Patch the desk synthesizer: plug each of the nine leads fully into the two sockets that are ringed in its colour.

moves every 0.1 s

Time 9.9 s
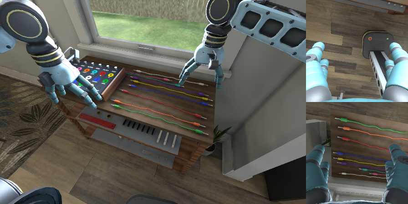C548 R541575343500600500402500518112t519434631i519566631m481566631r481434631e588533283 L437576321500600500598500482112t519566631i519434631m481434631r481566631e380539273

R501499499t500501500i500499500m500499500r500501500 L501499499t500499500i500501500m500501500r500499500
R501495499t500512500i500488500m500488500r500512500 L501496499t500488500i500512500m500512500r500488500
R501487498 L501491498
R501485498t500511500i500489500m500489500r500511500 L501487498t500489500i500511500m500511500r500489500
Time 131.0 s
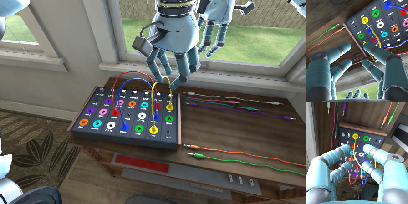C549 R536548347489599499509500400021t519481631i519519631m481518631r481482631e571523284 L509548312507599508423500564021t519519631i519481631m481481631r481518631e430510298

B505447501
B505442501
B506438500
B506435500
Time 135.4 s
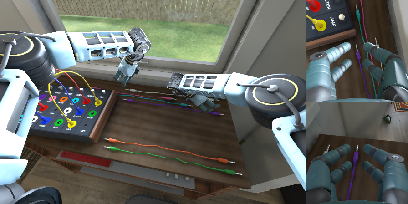C549 R569615348584554496495500400021t519481631i519519631m481518631r481482631e562551293 L463597372457588519541500591021t519519631i519481631m481481631r481519631e429538311

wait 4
L501499498
hold
hold
hold
R507507499499502495500
R514516500499503489500
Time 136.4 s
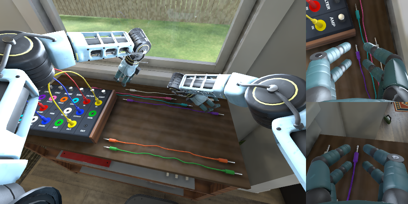C549 R571616349585552495494500400021t519481631i519519631m481518631r481482631e560554294 L463597372457588520542500591021t519519631i519481631m481481631r481519631e429538311

R522527501499504484500 L500499499
R524533501499504482500e472563494
R519533500499503485500e471564488
R512529498
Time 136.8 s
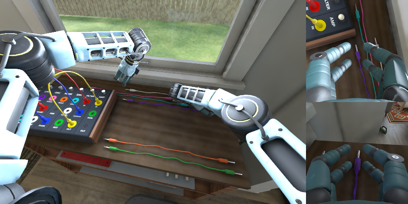C549 R577624350592538490490500401021t519481631i519519631m481518631r481482631e554568292 L463597372457588520542500591021t519519631i519481631m481481631r481519631e429538311

R506519496
hold
hold
hold
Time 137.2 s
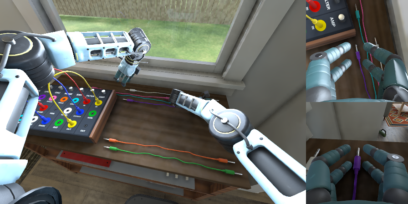C549 R578629349593535490489500401021t519481631i519519631m481518631r481482631e550575290 L463597372457588520542500591021t519519631i519481631m481481631r481519631e429538311

hold
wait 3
R502499497r500499500
hold
hold
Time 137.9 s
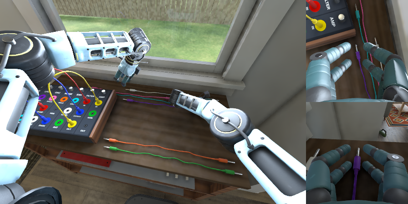C549 R579629349593535490489500401021t519481631i519519631m481518631r481481631e551575290 L463597372457588520542500591021t519519631i519481631m481481631r481519631e429538311

R501499497
hold
hold
hold
Rt500505500i500495500m500495500r500505500
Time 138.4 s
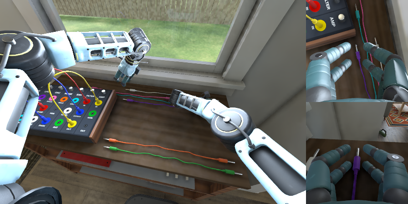C549 R579629349593535490489500401021t519481631i519519631m481518631r481481631e551575290 L463597372457588520542500591021t519519631i519481631m481481631r481519631e429538311

hold
Rt500505500i500495500r500505500
Rt500505500i500495500m500495500r500505500
Rt500505500i500495500m500495500r500505500
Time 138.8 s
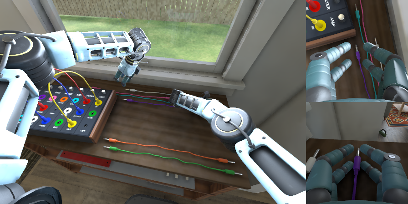C549 R579629349593535490489500401009t519488631i519513631m481513631r481485631e551575290 L463597372457588520542500591021t519519631i519481631m481481631r481519631e429538311

Rt500505500i500495500m500499500r500501500
Rt500505500i500495500m500500499
Rt500505500i500495500r500500499
Rt500503500i500497500m500498499r500502499
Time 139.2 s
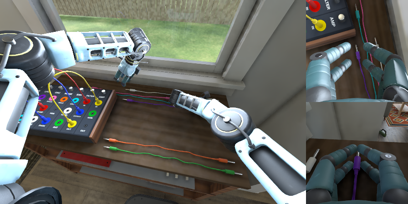C549 R579629349593535490489500401000t519493631i519508631m481514631r481485631e551575290 L463597372457588520542500591021t519519631i519481631m481481631r481519631e429538311

Rt500508495i500487493m500484493r500517493
Rt500520487i500469479m500466480r500534480
Rt500524483i500464471m500461473r500540472
Rt500517489i500472481m500469481r500532481
Rt500510494i500481488m500477488r500523488
Rt500503498i500491494m500486494r500514494
Rt500497500i500501499m500495498r500505498
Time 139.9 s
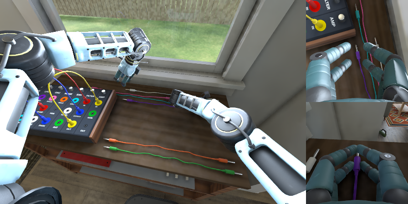C549 R579629349593535490489500401000t519495629i519505630m481512631r481488631e551575290 L463597372457588520542500591021t519519631i519481631m481481631r481519631e429538311

R500496498m500495498
R500491498t500498500m500495498
R501488498t500506497i500491495m500485494r500515494
Rt500519488i500472479m500465478r500535478
